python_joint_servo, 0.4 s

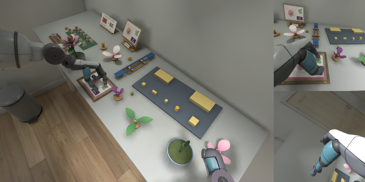R joints 66 24 -47 131 -18 -75 143, 706 39 1286, 70 71 7, 71 -71 2, 119, tips 21 -14 152, 30 130 154, 6 130 155. L joints -42 87 40 94 108 -27 27, 606 620 892, 13 -57 -81, -88 -44 17, 24, tips 21 -27 153, 22 -89 155, 9 -54 93. Torso joints 486. Camera 557 100 1473, 28 54 -79, 89 -45 1
right.servo_j([1.150, 0.418, -0.826, 2.281, -0.314, -1.305, 2.492])
right.gripper.move(0.119)
right.move_thumb(0.021, -0.014, 0.152)
right.move_index(0.030, 0.130, 0.154)
right.move_middle(0.006, 0.130, 0.155)
left.servo_j([-0.742, 1.510, 0.698, 1.646, 1.885, -0.463, 0.478])
left.gripper.move(0.024)
left.move_thumb(0.021, -0.027, 0.153)
left.move_index(0.022, -0.089, 0.155)
left.move_middle(0.009, -0.054, 0.093)
torso.move(0.486)

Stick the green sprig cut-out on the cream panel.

left.servo_j([-0.743, 1.509, 0.684, 1.647, 1.911, -0.484, 0.464])
left.move_index(0.022, -0.088, 0.155)
left.move_middle(0.009, -0.055, 0.093)
